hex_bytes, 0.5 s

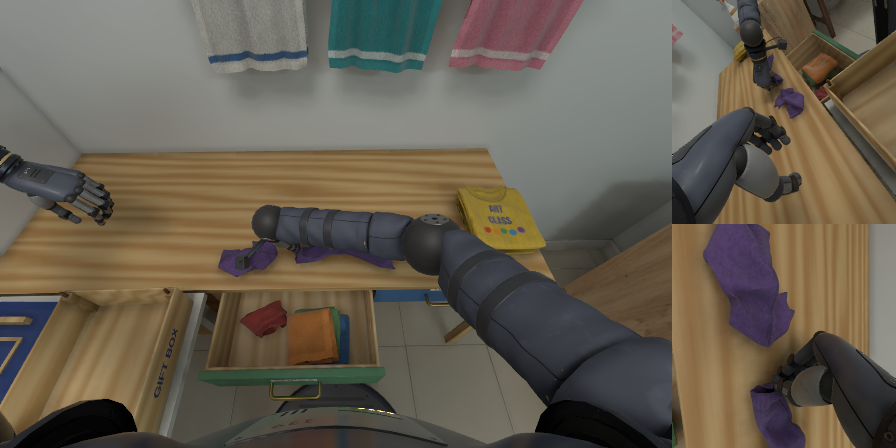R -115 660 390, 47 88 1, -62 32 72, 0, tips 14 44 124, 21 51 126, 3 50 126, -13 47 122, -28 49 109. L -534 476 355, 1 100 0, -100 1 -1, 40, tips 15 -19 124, 21 -74 125, 4 -74 125, -12 -75 122, -27 -77 109. Base. Head 0 54. Camera 1464, 0 81 58, 100 0 0

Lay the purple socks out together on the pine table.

8138078078197EB7FCFFF800800800800800800800800800800800800800800800800800800800800800958800800800800800800800800800800800800800800800800800800800800
